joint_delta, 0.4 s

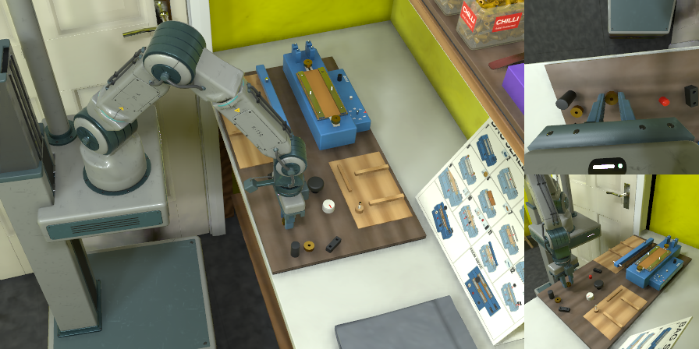R joints 45 32 22 119 -21 33 -13, 446 -195 43, 0 1 -100, -9 100 1, 24. Torso joints 468. Camera 217 -1179 1383, 11 64 -76, 98 -17 0

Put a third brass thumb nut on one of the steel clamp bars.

R498485612498447555324476
